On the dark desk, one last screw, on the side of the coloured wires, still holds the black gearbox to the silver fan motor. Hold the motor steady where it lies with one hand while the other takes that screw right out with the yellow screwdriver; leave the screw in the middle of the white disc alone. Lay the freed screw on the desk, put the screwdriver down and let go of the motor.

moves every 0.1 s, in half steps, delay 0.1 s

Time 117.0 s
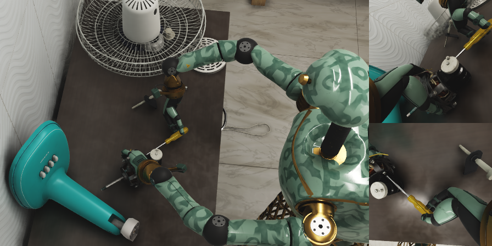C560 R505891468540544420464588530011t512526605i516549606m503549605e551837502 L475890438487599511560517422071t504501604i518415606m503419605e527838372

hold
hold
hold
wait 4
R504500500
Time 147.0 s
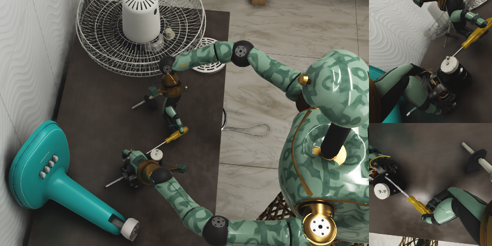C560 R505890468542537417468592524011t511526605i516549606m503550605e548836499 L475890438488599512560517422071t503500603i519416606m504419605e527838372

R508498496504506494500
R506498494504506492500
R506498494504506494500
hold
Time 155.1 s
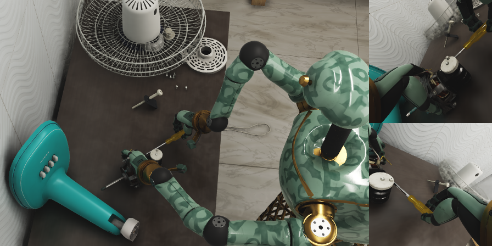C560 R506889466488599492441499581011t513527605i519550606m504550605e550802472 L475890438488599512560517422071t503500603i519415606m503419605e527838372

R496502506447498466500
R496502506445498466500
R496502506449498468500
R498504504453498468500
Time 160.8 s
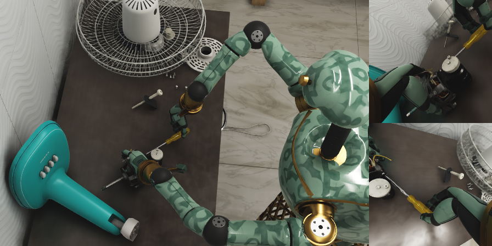C560 R506889467516586451448549570010t514526605i519549605m504549605e554813497 L475890438488599512560517422071t503501603i519416606m504419605e527838372

R500506502457498473500
R500506502459498475500
R500506500463500475500
R500506500467500477500
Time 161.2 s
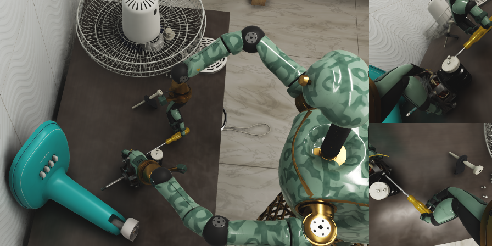C560 R506890467532560427462579548010t514526605i519549605m504549605e553825502 L475890438488599512560517422071t503501603i519416606m504419605e527838372

R500504500471498481500
R498502496482500487500
R496500494498500498500
R496496494524500515500
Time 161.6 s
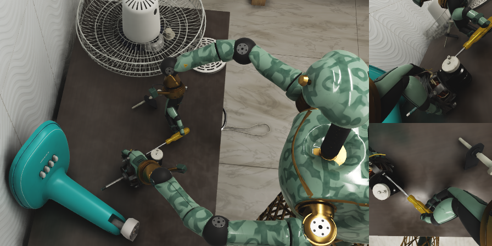C560 R506890467540538416474592529010t514526605i519549605m504549605e549834499 L475890438488599512560517422071t503501603i519416606m504419605e527838372

R498492492547502530500
R502490490561502540500
R502488488566502548500
R502488486570500550500
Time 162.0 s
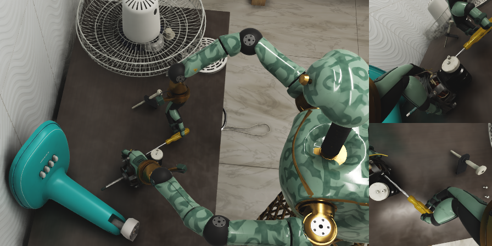C560 R506890467530567432459574554010t513526605i519549605m503550605e552823501 L475890438488599512560517422071t503501603i518416606m503419605e527838372

R504488486572500552500
R506490486572500550500
R506494486565500546500
R506496492539500531500
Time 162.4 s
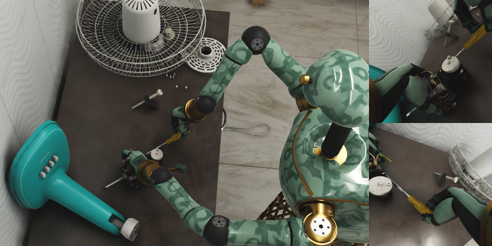C560 R506889466499598478442517580010t513526605i519549605m503549605e551804483 L475890438488599512560517422071t503500603i518415606m503419605e527838372

R506496498510500510500
R502500504480500487500
R500502508457498471500
R498502508447498466500t503518494
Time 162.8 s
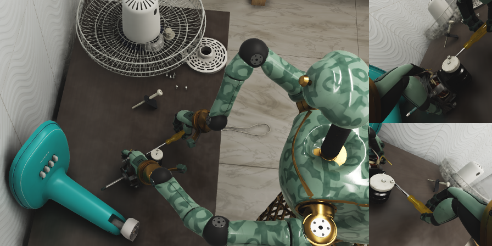C560 R506889466491599489441503581010t514526605i519549605m504549605e550802476 L475890438488599512560517422071t503500603i519415606m503419605e527838372

R496502506447498466500
R496504506449498466500
R498506504451498468500
R500506502455498471500
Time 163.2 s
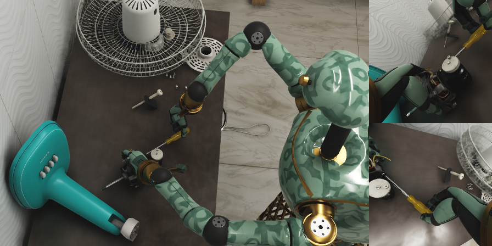C560 R506889467515586451448549570010t514526605i519549605m504549605e554811495 L475890438488599512560517422071t503501603i519416606m504419605e527838372

R500506502457498471500
R500506500459498473500
R500506500463498477500
R500506500467500479500
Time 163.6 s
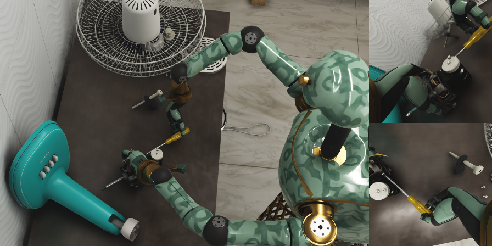C560 R506890467533560427462579548010t514526605i519549605m504549605e552824501 L475890438488599512560517422071t503501603i519416606m504419605e527838372

R500504500471500481500
R498502496482498487500
R496502494
R496500494
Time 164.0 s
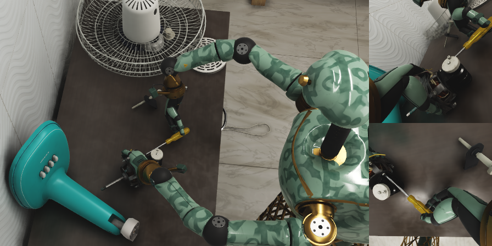C560 R506890467540538417474592529010t514526605i519549605m504549605e548834499 L475890438488599512560517422071t503501603i519416606m504419605e527838372

Re498508496
hold
hold
hold
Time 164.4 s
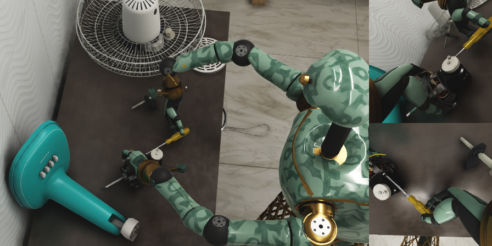C560 R506890467541537417474592529010t513526605i519549605m503549605e548835498 L475890438488599512560517422071t503501603i518416606m503419605e527838372

R500496496524502515500
R500492494547502532500
R502488490561502542500
R502488488568502548500
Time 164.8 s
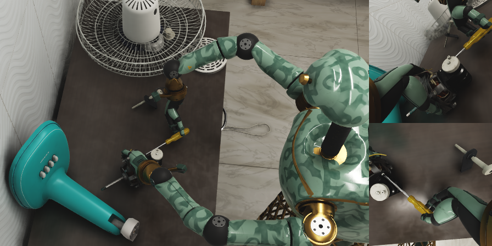C560 R506890467535555424465583544010t513526605i519549605m503549605e551828501 L475890438488599512560517422071t503501603i518416606m503419605e527838372

R502488486572500550500
R504488486572500550500
R506490486570500550500
R506492486565500546500e474468389
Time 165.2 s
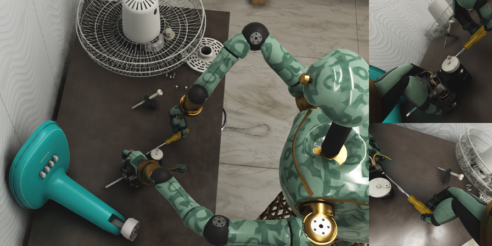C560 R506889467508593465444533576010t513526605i519549605m503550605e552808490 L475890438488599512560517422071t503501603i518415606m503419605e527838372

R506496490539498531500e482492431
R506498498510498510500
R504500506480500487500
R500502508457500471500
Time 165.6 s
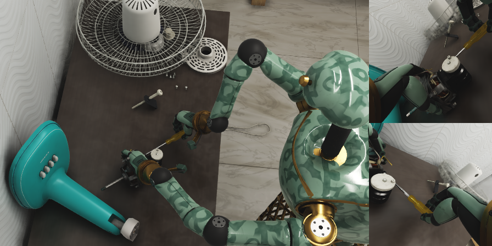C560 R506889466486599495441496581010t514526605i519549605m503549605e549803475 L475890438488599512560517422071t503500603i519415606m503419605e527838372

R498502508447498466500
R496502506447498466500 L506508500
R496504504449498466500
R498506504451498468500
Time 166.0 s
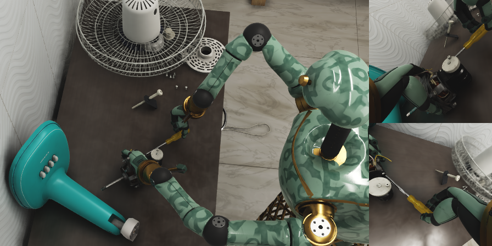C560 R506889467510591460445539574010t514526605i519549605m504549605e553808492 L475890438488599512560517422071t503501603i519416606m504419605e527838372

R500506504455498471500
R500506502457498471500
R500506500459498473500
R500506500463498477500
